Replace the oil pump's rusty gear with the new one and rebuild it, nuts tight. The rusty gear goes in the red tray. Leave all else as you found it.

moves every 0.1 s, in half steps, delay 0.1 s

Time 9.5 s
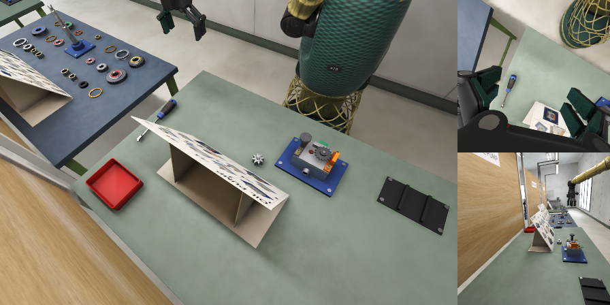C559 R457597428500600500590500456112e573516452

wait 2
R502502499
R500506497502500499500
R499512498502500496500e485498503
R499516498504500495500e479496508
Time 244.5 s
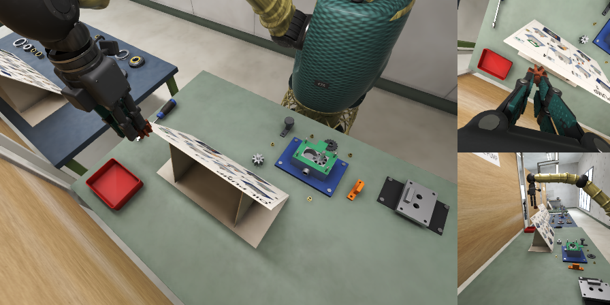C559 R440582321501600500586499450013e486540432

R415498516501600501500
R418500519501600501500
R420500518501600501500
R422500518501600501500
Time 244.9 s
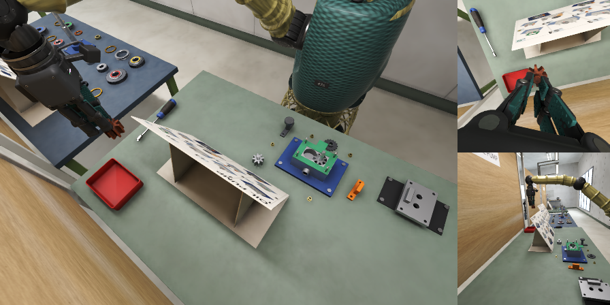C559 R422582324501600500528500404013e485545425

R427500520501600501500
R429504520501600501500
R432512520501598501500
R435534517501598501500e468544485
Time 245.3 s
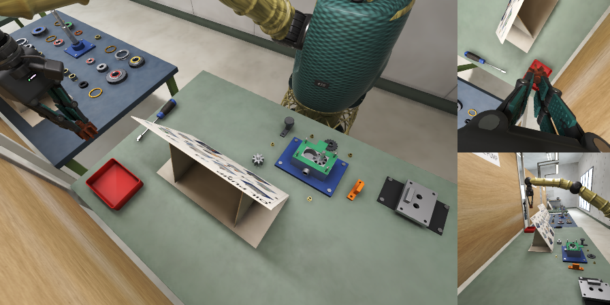C559 R406583328501600500454500411013e481553418

R440558516501594501500
R450580512500582500500
R463592506500566500500
R473602505501550501500
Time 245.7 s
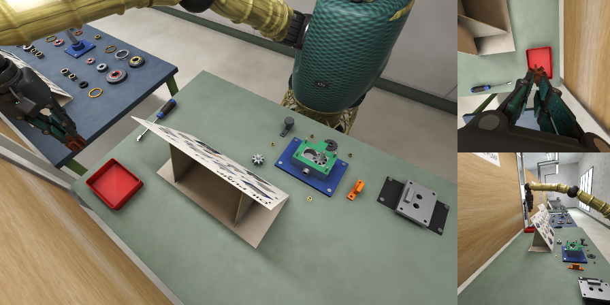C559 R393598331501600500409501458013e475561416

R480604504500536503500
R487606503499526501500
R491606502499520501500
R496608501500512500500e486512505
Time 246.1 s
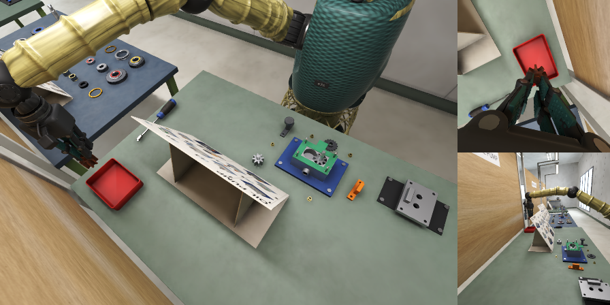C559 R388621332500600500401500483013e473563417

R497604500500508500500
R500588500
R503566500
R503532500
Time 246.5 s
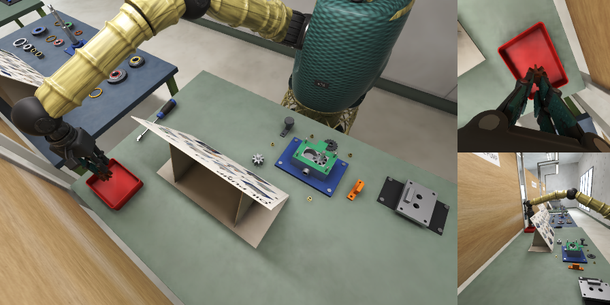C559 R387643332500600501401501488013e470566417

hold
R503496500
hold
hold
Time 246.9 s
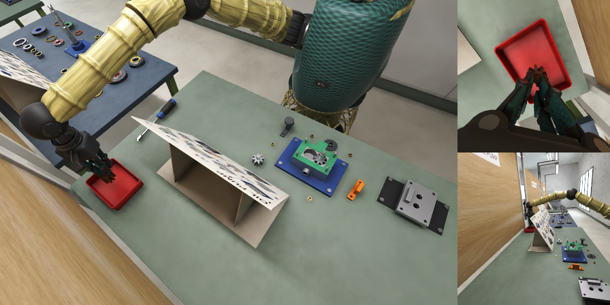C559 R388645332500600500401500488013e470567417

hold
R501516501
R501536501
R500542500
R500534500499502499500
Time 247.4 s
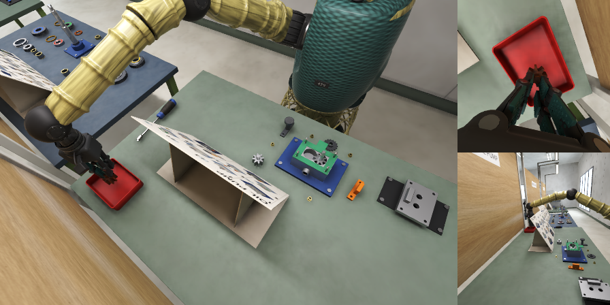C559 R388649332500600500401500488013e470568417

R503524500
R503516500
R503508500
hold
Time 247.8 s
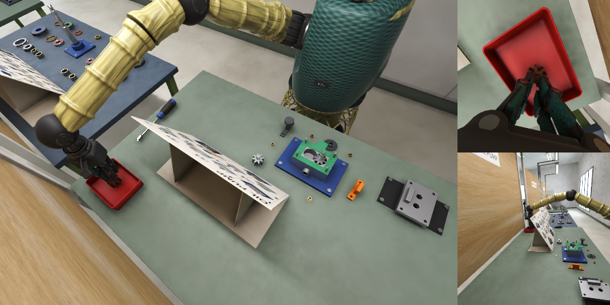C559 R388655332501600500401501489013e469569416

hold
R500506500501500499512
hold
hold
